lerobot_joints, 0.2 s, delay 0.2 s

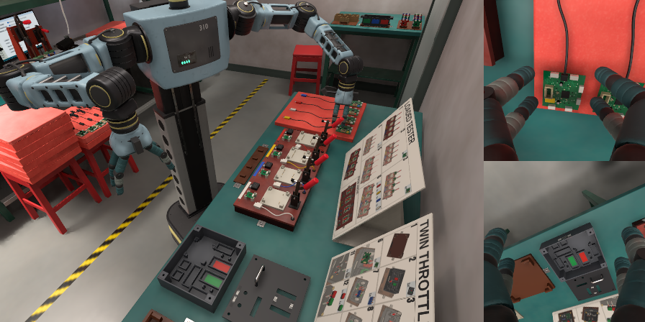R joints 80 79 -73 113 -89 97 123, 417 -359 258, 0 0 -100, 0 100 0, 112, tips 19 -66 131, 19 66 131, -19 66 131, -19 -66 131. L joints 60 80 -83 92 87 -66 -48, 421 455 71, 2 -5 -100, -50 87 -5, 59, tips 19 38 131, 19 -37 131, -19 -38 131, -19 38 131. Torso joints 756. Base. Camera 981 -472 707, -62 46 -64, 62 78 -5
{"right_j1.pos": 79.7, "right_j2.pos": 79.3, "right_j3.pos": -72.5, "right_j4.pos": 112.7, "right_j5.pos": -88.9, "right_j6.pos": 97.5, "right_j7.pos": 123.2, "right_grip.pos": 100, "right_thumb_x.pos": 18.6, "right_thumb_y.pos": -65.8, "right_thumb_z.pos": 131.2, "right_index_x.pos": 18.6, "right_index_y.pos": 65.7, "right_index_z.pos": 131.2, "right_middle_x.pos": -18.6, "right_middle_y.pos": 65.7, "right_middle_z.pos": 131.2, "right_ring_x.pos": -18.6, "right_ring_y.pos": -65.7, "right_ring_z.pos": 131.2, "left_j1.pos": 60.2, "left_j2.pos": 80.2, "left_j3.pos": -83.4, "left_j4.pos": 92.3, "left_j5.pos": 86.5, "left_j6.pos": -65.8, "left_j7.pos": -48.3, "left_grip.pos": 53, "left_thumb_x.pos": 18.6, "left_thumb_y.pos": 38.1, "left_thumb_z.pos": 131.1, "left_index_x.pos": 18.6, "left_index_y.pos": -37.4, "left_index_z.pos": 131.0, "left_middle_x.pos": -18.6, "left_middle_y.pos": -37.7, "left_middle_z.pos": 130.8, "left_ring_x.pos": -18.6, "left_ring_y.pos": 37.5, "left_ring_z.pos": 130.8, "t1.pos": 756.4, "forward.pos": 0.0, "left.pos": 0.0, "turn_left.pos": 0.0}

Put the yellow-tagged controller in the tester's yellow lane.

{"right_j1.pos": 79.6, "right_j2.pos": 79.3, "right_j3.pos": -72.5, "right_j4.pos": 112.7, "right_j5.pos": -88.9, "right_j6.pos": 97.5, "right_j7.pos": 123.2, "right_grip.pos": 100, "right_thumb_x.pos": 18.6, "right_thumb_y.pos": -65.8, "right_thumb_z.pos": 131.2, "right_index_x.pos": 18.6, "right_index_y.pos": 65.7, "right_index_z.pos": 131.2, "right_middle_x.pos": -18.6, "right_middle_y.pos": 65.7, "right_middle_z.pos": 131.2, "right_ring_x.pos": -18.6, "right_ring_y.pos": -65.7, "right_ring_z.pos": 131.2, "left_j1.pos": 58.0, "left_j2.pos": 77.9, "left_j3.pos": -84.5, "left_j4.pos": 89.6, "left_j5.pos": 85.3, "left_j6.pos": -62.0, "left_j7.pos": -49.1, "left_grip.pos": 53, "left_thumb_x.pos": 18.6, "left_thumb_y.pos": 37.9, "left_thumb_z.pos": 131.1, "left_index_x.pos": 18.6, "left_index_y.pos": -37.5, "left_index_z.pos": 131.0, "left_middle_x.pos": -18.6, "left_middle_y.pos": -38.0, "left_middle_z.pos": 130.8, "left_ring_x.pos": -18.6, "left_ring_y.pos": 37.8, "left_ring_z.pos": 130.8, "t1.pos": 756.4, "forward.pos": 0.0, "left.pos": 0.0, "turn_left.pos": 0.0}
